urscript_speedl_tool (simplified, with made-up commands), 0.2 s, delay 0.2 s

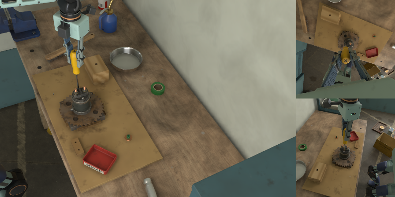R -183 842 884, 0 100 0, 88 0 -47, 26. Camera 1125, 6 76 65, 100 -8 0

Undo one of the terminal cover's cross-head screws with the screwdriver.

speedl(in_tool([-0.004, 0.001, 0.000, 0.00, 0.00, -1.98]), a=5)
rq_move(255)
